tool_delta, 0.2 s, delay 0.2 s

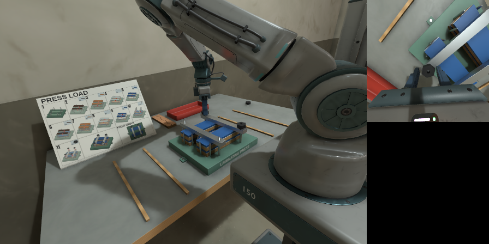R 71 288 732, 0 100 0, -4 0 -100, 43. Base. Camera 404, -4 42 91, 99 10 0

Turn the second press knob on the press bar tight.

R501500500500500398500 B500500500
